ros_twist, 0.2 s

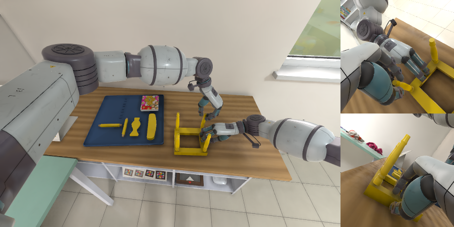R 632 -140 35, -2 57 -82, -5 82 57, 18, tips 21 38 153, 30 77 154, 6 77 154. L 703 -116 154, 5 20 -98, 25 95 20, 10, tips 22 -42 153, 34 -74 154, 9 -71 154. Base. Head 6 46. Camera 184 9 685, 69 7 -72, 10 -99 0

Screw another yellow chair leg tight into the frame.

right_twist: {linear: {x: 0.000, y: 0.000, z: 0.000}, angular: {x: 0.00, y: 0.00, z: 0.00}}
right_gripper: {position: 0.004}
right_thumb: {thumb_x: 0.000, thumb_y: 0.000, thumb_z: 0.000}
right_index: {index_x: 0.000, index_y: 0.000, index_z: 0.000}
right_middle: {middle_x: 0.000, middle_y: 0.000, middle_z: 0.000}
left_twist: {linear: {x: -0.011, y: 0.010, z: -0.005}, angular: {x: 0.00, y: 0.00, z: 1.37}}
left_gripper: {position: 0.009}
left_thumb: {thumb_x: 0.000, thumb_y: 0.000, thumb_z: 0.000}
left_index: {index_x: 0.000, index_y: 0.000, index_z: 0.000}
left_middle: {middle_x: 0.000, middle_y: 0.000, middle_z: 0.000}
cmd_vel: {linear: {x: 0.000, y: 0.000}, angular: {z: 0.00}}
head: {pan: 0.00, tilt: 0.00}
